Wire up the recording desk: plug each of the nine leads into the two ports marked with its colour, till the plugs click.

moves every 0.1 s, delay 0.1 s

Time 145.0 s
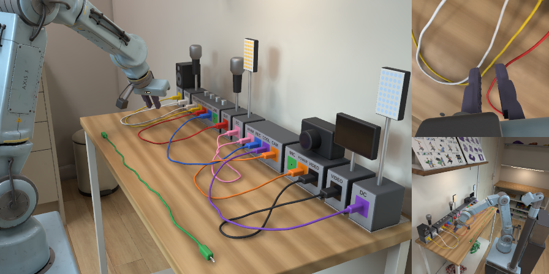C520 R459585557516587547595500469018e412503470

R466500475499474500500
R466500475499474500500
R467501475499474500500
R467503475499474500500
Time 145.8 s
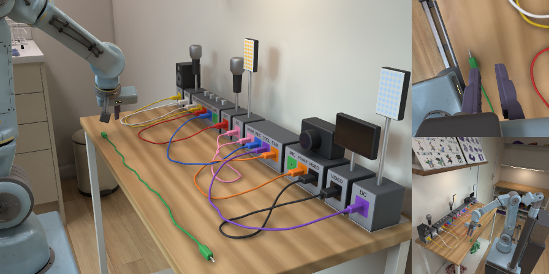C520 R431589535481588544592500540018e398500458

R493507494500493500500
hold
hold
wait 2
R498512504500500501500
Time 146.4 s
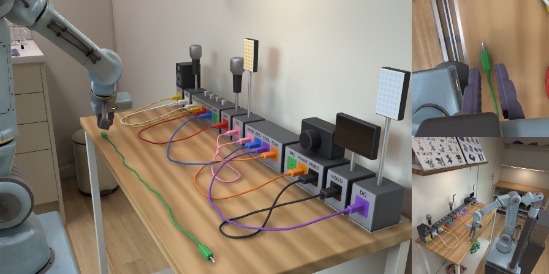C520 R430591534478588543589500546018e398500458

R496523508501500501500
R497521506
R498513502501500500482
R500506500
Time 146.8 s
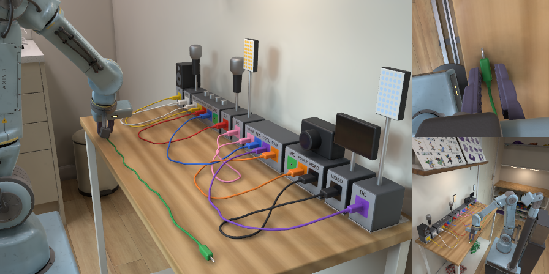C520 R428598536477587544589500546018e404501461

hold
hold
hold
hold
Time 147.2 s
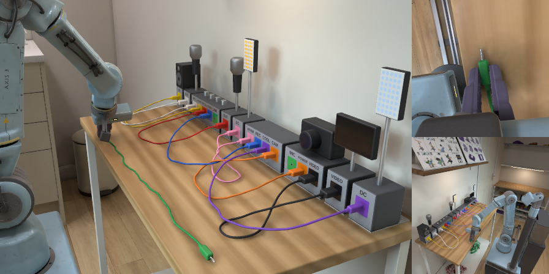C520 R428599536477587544589500546011e405501462

R500499500
R501492499
R503483498500501500500
R510475500500507500500
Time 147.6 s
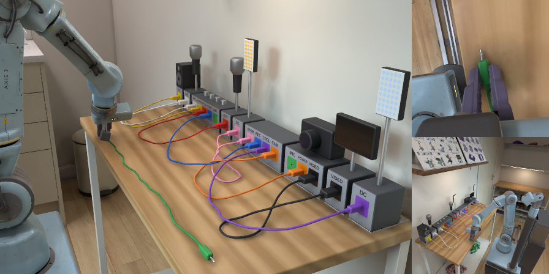C520 R429597535478587544589500545011e402501460

R519472502500514500500
R529478504500520500500
R536486505500524500500
R538494506500526500500
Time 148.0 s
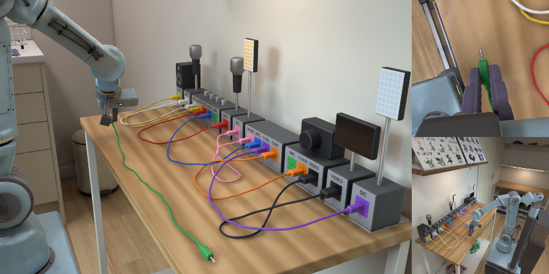C520 R438587536488587548597500523011e399500458

R538498505500526500500
R538500504500525500500
R538500504500525499500
R537499504500525499500
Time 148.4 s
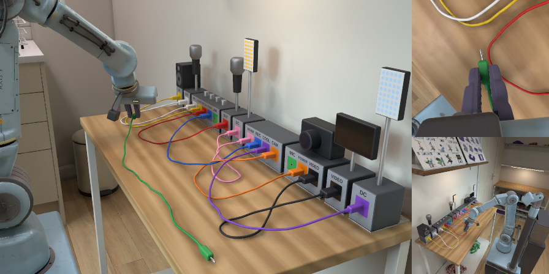C520 R455586539507587549599500485011e405501460

R538499504500525500500
R538500503500526500500
R538500503500526500500
R537499503500526499500
